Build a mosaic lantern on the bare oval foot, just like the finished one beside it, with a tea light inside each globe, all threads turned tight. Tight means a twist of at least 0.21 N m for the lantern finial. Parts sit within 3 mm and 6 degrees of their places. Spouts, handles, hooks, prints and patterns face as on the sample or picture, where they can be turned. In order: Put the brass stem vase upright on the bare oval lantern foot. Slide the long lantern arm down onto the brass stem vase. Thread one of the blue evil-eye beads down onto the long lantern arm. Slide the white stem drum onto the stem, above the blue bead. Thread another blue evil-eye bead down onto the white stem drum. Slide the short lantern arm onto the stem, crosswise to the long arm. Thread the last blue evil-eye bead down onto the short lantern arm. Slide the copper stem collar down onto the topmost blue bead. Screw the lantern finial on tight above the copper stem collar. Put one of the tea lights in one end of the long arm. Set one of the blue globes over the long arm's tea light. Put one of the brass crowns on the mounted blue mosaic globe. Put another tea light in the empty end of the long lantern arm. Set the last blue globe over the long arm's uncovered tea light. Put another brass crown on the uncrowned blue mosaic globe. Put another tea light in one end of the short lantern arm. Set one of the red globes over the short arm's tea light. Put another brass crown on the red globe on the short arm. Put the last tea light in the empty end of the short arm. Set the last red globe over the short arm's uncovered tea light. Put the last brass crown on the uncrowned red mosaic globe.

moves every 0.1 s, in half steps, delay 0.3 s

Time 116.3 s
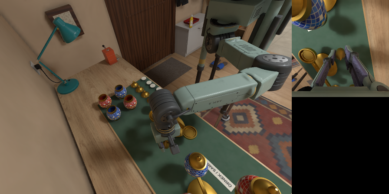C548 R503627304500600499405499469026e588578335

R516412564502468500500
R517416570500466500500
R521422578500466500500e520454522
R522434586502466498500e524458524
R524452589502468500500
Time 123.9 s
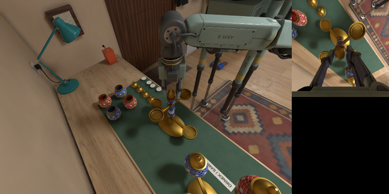C548 R513598342500600500600500492035e601557344

R500502500500390500500e500504498
R500502500500390500500e500504498
R500500500500390500500e502496502
R500500500500388500500e502496502
R500500500500388500500e500504498
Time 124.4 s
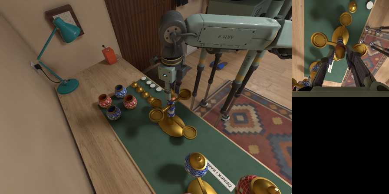C548 R513598342500600500554500584035e601557344

R500500500500390500500e500502498
R500500500500388500500e498506496
R500500500500390500500e502494504
R500500500500392500500e500500502
R500498500500390500500e500500500
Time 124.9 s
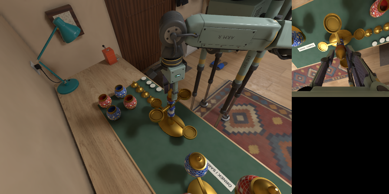C548 R513598342500600500459500591035e602557344

R500500500500390500500e498502498
R500500500500390500500e500496502
R500500500500390500500e500496502
R500500500500390500500e498504498
R500500500500388500500e500496502
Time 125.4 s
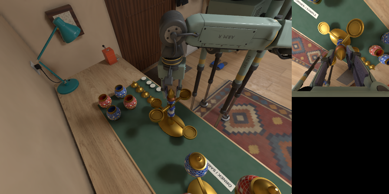C548 R513598342500600500401500517035e602557344

R500500500500392500500e501488506
R500500500500426500500
R500500500500470500500e500500500
R500500500
hold
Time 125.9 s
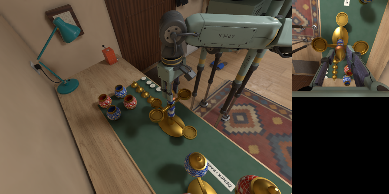C548 R513598342500600500432500427035e602555345

R500500500500500500486
hold
hold
hold
R500500500
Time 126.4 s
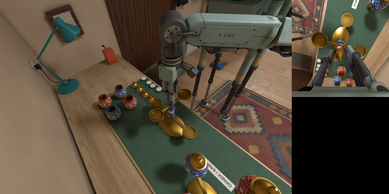C548 R513598342500600500443500418035e602555345

hold
R500500500500502500493
R500500500500518500504
R500500500500540500500
R500500500500570500500
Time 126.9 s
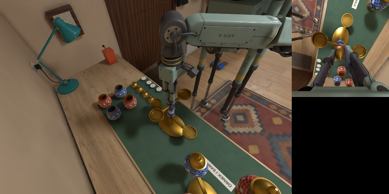C548 R513598342500600500443500418027e602555345

R500500500500594500500
R500500500500606500500
R502500500500608500500
R502500500500610500500e497520492
R502500500500612502500e498512496
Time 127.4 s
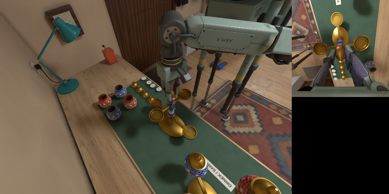C548 R513598342500600500408500461026e601560342

R502500500500610502500e504496502
R502500500500612500500
R502500500500610500500e502498500
R502500500500610500500e502502500
R504500500500612500500e506492505
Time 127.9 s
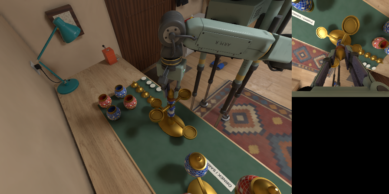C548 R513598342500600500416500555026e599565340

R504500500500610498500e500504498
R504500500500608498500e502498500
R504500500502608498500e500500500
R504500500502610498500e504496502
R504500500500610498500e500504498
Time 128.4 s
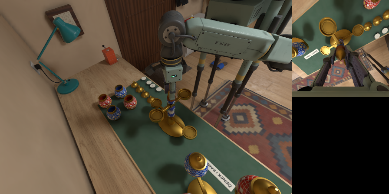C548 R513598342500600499501501600026e599565339

R504500498500612498500e502496502
R504500498500610498500e500502500
R504500498500612498500e504494502
R504500498500610498500e500502498
R504502498500610498500e502494502
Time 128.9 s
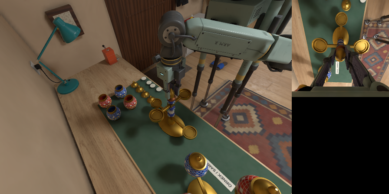C548 R513598342500600500584500555026e599566339

R504502498500610498500e500502500
R504502498500610498500e502496502
R504502498498612498500e500502500
R504502498498610500500e502494502
R502502498498608498500e498504498
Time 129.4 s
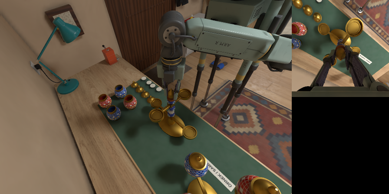C548 R513598342500600500592501460026e599566339

R502502498500576498500
R502502498500534498500
hold
hold
R500500500500500500500
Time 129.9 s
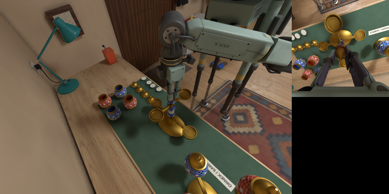C548 R513598342500600501533501406026e599567339

hold
hold
hold
R500500500500500500510
R500500500500500500509
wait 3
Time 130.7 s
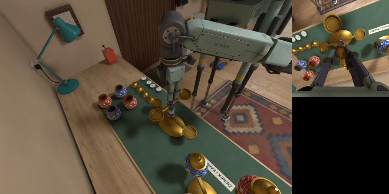C548 R513598342500600501531501405026e598567339

R500500498498484500500
R502500498498462500500
R502500498500436500500
R502502500500412500500
R500500500500396500500
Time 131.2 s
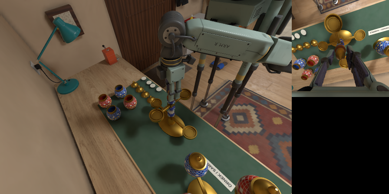C548 R513598342500600500539500408035e599567339

R500500500500390500500e512452523
R500500500500390500500e508466517
R500500500500390500500e505484509
R500500500502390500500e500506498
R500500498500390500500e502498502
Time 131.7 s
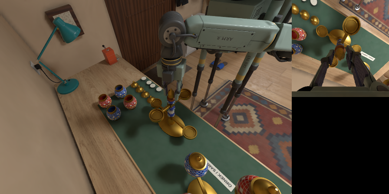C548 R513599342500600500595500467035e601558343

R500500500500388500500e500502500
R500498500500388500500e502496502
R500500500500392500500e500504498
R500500500500390500500e500506496
R500500502500390500500e500502498
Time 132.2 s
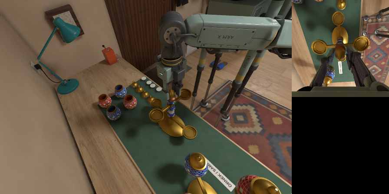C548 R513598342500600500579500561035e602556344

R500500500500388500500e502498500
R500500500500390500500e502494504
R500500500500392500500e500504498
R500500500500392500500e500502500
R500500500500392500500e498506498
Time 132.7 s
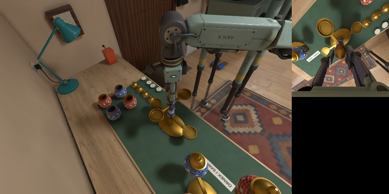C548 R513598342500600500502500600035e602557344

R500500500500390500500e500496502
R498500500500392500500e500498500
R500500500500388500500e500502498
R500500500500390500500e500502500
R500500500500390500500e500496502
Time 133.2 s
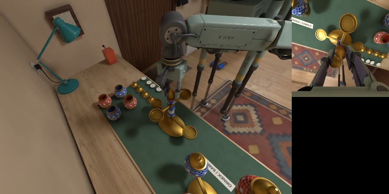C548 R513598342500600500413500549035e602557344

R500500500500388500500e500494504
R500500500500390500500e498504498
R500500500500390500500e500496502
R500500500500418500500
R500500500500462500500
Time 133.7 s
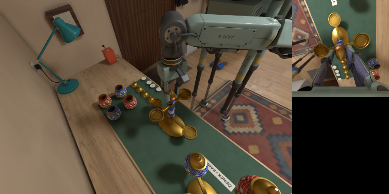C548 R513598342500600500407500462035e602556344

hold
hold
R500500500500500500486
hold
hold
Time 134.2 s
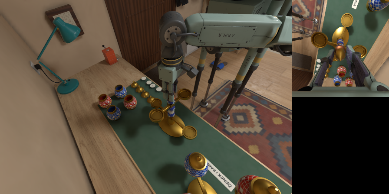C548 R513598342500600500443500418035e602555345

hold
hold
hold
R500500500500502500494
R500500500500514500500
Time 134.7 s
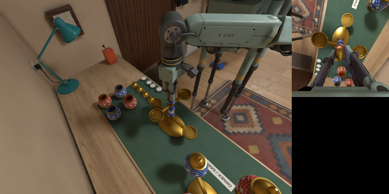C548 R513598342500600500443500418026e602555345

R500500500500536500500
R500500500500564500500
R500500500500588500500
R500500500500604502500
R500500500500608502500e490546479
R502500500500608502500e497524490
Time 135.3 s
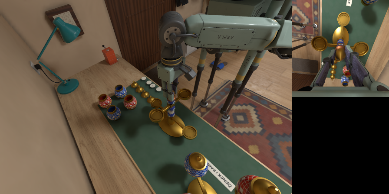C548 R513598342500600500424500435026e601557343

R502500500500610502500e499514494
R502500500500610502500e504500500
R502500500500610500500e502504498
R502500502500610500500e504496502
R502500500502608500500e502506498
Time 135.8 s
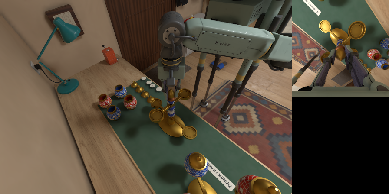C548 R513599342500600500403500525026e599565340

R504500500502610500500e504498502
R504500500502610500500e502506498
R504500500500608500500e504496502
R504500500500610500500e500504498
R504500500500610498500e502496502
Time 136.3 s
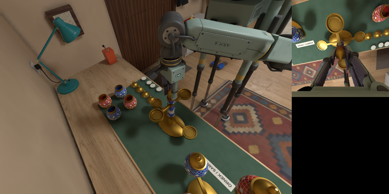C548 R513599342500600500469500595026e599565340

R504500500500612498500e498500500
R504500498500610498500e502494502
R504500498502612498500e498504498
R504500498500610498500e502496502
R504500498500610498500e498502500
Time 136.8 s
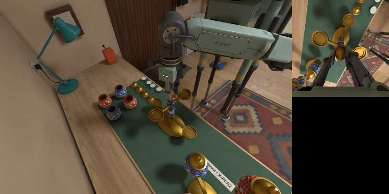C548 R513599342499600499553501585026e599565340

R504500498500610498500e502494502
R504500498500608498500e498500500
R504500498498610498500e502494502
R504500498498610498500e498500500
R502500498498610498500e498500500
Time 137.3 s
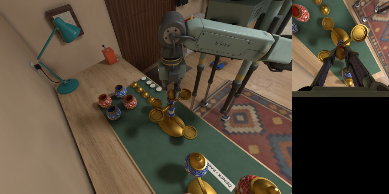C548 R513599342499600500600501502026e599565340

R502500496498610498500e498500500
R502500496498582498500
R502500498498540500500
R502500498498510500500
hold
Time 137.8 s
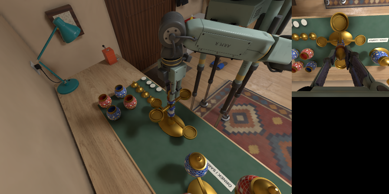C548 R513599342500600501549501413026e599566339

R502500498498500498510
R502500498498500498509
hold
hold
R500500500500498500500
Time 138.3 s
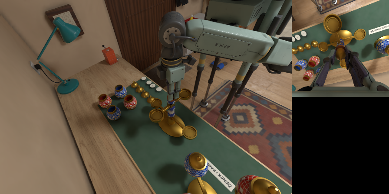C548 R513599342500600501532501405027e599567339

R500500500500484500500
R500500498500464500500
R500500500500436500500
R500500500500412500500e512462517
R500500500500396500500
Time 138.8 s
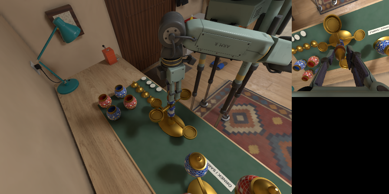C548 R513599342500600500536500407035e599566339

R500500500500390500500
R500500500500388500500e507480511
R500500500500392500500e504494504
R500500500500390500500e500504498
R500500500500390500500e500506496
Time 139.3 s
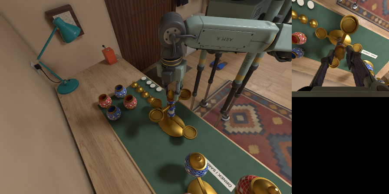C548 R513599342501600500591500459035e601557343

R500500500500392500500e500502498
R500500500500390500500e502498502
R500500500500390500500e502496502
R500500500500390500500e500506498
R500500500500390500500e502496502
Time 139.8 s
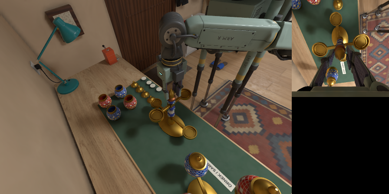C548 R513599342500600500585499553035e602557343

R500500500500390500500e500500500
R500498500500388500500e500496502
R500500500500390500500e498506498
R500500500500388500500e498504498
R500500500500388500500e500502498
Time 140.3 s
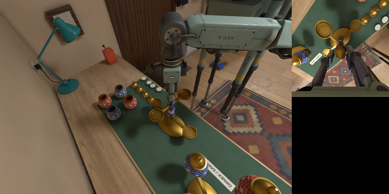C548 R513599342500600500502500600035e602557344

R500500500500390500500e500498500
R500500500500392500500e500496502
R500500500500390500500e498504498
R500500500500388500500e500496502
R500500500500390500500e498500500
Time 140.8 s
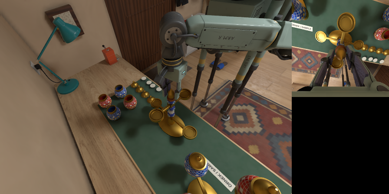C548 R513599342500600500418500557035e602557343

R500500500500390500500e500496502
R500500500500392500500e498504498
R500500500500390500500
R500500500500416500500
R500500500500460500500
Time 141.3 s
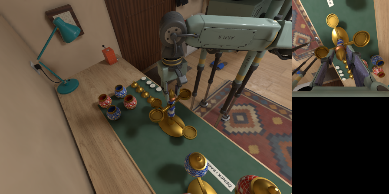C548 R513599342500600500407500463035e602557344

hold
hold
R500500500500500500486
hold
hold
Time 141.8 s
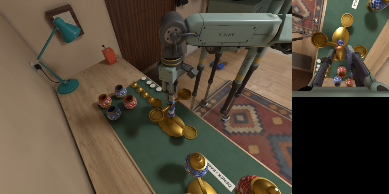C548 R513599342500600499442499418035e602553346

hold
hold
hold
R500500500500500500494
R500500500500514500500
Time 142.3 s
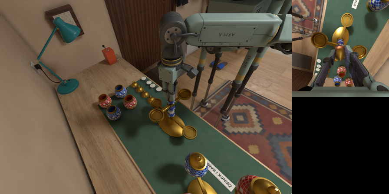C548 R513599342500600500442500418026e602553346

R500500500500536500500
R500500500500564500500e494534481
R500500500500590500500
R500500500500604500500
R500500500500610502500
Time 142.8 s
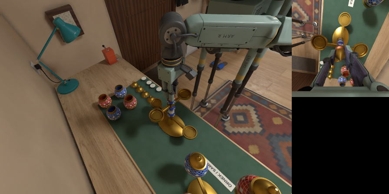C548 R513599342500600500434500425026e602555345

R502500500500610502500e495528487
R502500500500610500500e499514494
R502500502500610500500e502502500
R502500502500610500500e502502500
R502500500502608500500e504500500
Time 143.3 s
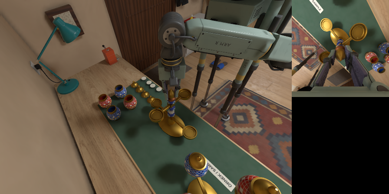C548 R513599342500600500400500505026e599565340

R504500500502610500500e502500500
R504500500500610500500e504500500
R504500500500610500500e502502500
R504500500500608500500e502500500
R504500500500610498500e502500500
